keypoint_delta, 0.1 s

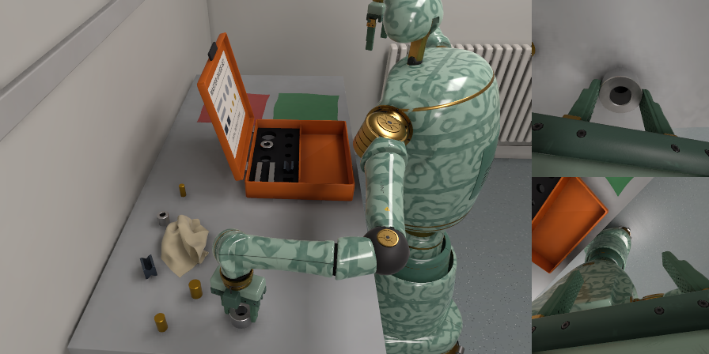R 340 495 1305, 0 100 0, 56 0 83, 110. L -77 833 551, 0 100 0, 94 0 -35, 54. Base. Camera 861, -2 62 78, 100 2 0

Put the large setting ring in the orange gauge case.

R500500500 L501487501490501503509501496
